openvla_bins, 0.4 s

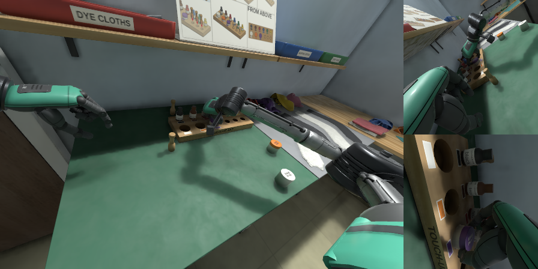R 59 -67 597, 28 34 90, -75 -50 43, 25, tips 15 20 124, 16 74 125, 6 45 63, -10 42 56, -22 42 51. L -257 -14 331, 20 59 78, -81 55 -20, 21, tips 15 -22 124, 15 -71 125, 6 -44 75, -10 -40 66, -22 -39 59. Base. Head -28 20. Camera 1107, 17 -76 -62

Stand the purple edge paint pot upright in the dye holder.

127 129 130 128 128 128 25 129 128 127 128 128 128 128 128 128 128 129 127 128 128 128 128 128 128 128 128 128 55 128 128 128 128 128 128 128 128 128 128 128 128 128 128 128 128 128 128 128 128
